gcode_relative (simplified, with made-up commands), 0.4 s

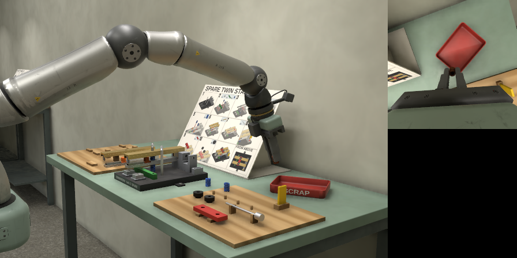R 775 -175 99, 31 -8 -95, -24 -97 0, 15. Base. Camera -118 -1070 373, 56 81 -16, 82 -57 0

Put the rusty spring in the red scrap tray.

G91 G1 X27.7 Y-35.9 Z-26.1 A-0.4 B-2.4 C-1.7 S0.5
